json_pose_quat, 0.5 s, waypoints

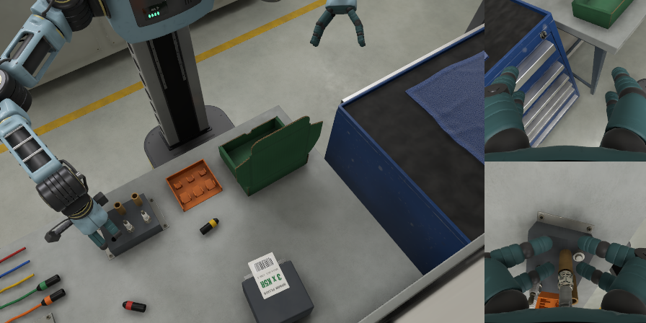R 531 -415 59, 0 0 -100, -97 -26 0, 25, tips 19 -21 109, 19 21 110, -19 21 109, -19 -21 109. L 391 380 140, 63 -49 -60, -73 -65 -22, 112, tips 19 66 131, 19 -66 131, -19 -66 131, -19 66 131. Base. Camera 1015 -265 935, -46 23 -86, 51 86 -5
{"right": {"position": [0.531, -0.415, 0.059], "rotation": [0.002, -0.794, 0.608, 0.001], "gripper": 0.025, "thumb": [0.019, -0.021, 0.109], "index": [0.019, 0.021, 0.110], "middle": [-0.019, 0.021, 0.109], "ring": [-0.019, -0.021, 0.109]}, "left": {"position": [0.391, 0.380, 0.140], "rotation": [0.084, 0.796, -0.409, 0.437], "gripper": 0.112, "thumb": [0.019, 0.066, 0.131], "index": [0.019, -0.066, 0.131], "middle": [-0.019, -0.066, 0.131], "ring": [-0.019, 0.066, 0.131]}, "base": [0.000, 0.000, 0.000]}

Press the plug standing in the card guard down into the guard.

{"right": {"position": [0.530, -0.413, 0.042], "rotation": [0.001, -0.794, 0.608, 0.001], "thumb": [0.019, -0.020, 0.109], "index": [0.019, 0.021, 0.109]}, "left": {"position": [0.390, 0.381, 0.140], "rotation": [0.084, 0.796, -0.409, 0.438]}}
